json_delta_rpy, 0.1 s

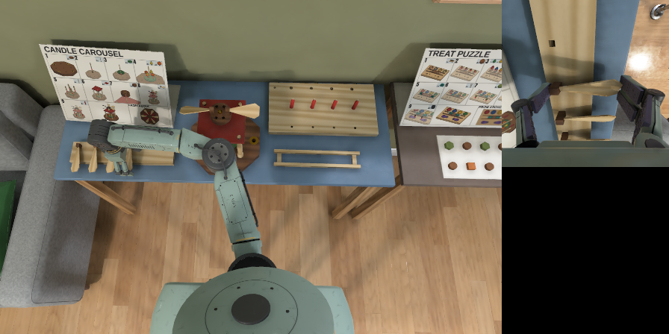R 647 460 37, 6 0 -100, -100 0 -6, 106. Base. Camera 202 3 1236, 33 1 -94, 2 -100 0

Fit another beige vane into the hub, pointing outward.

{"arm": {"position": {"x": 0.0, "y": -1.0, "z": 6.5}, "grip": 0.81}}
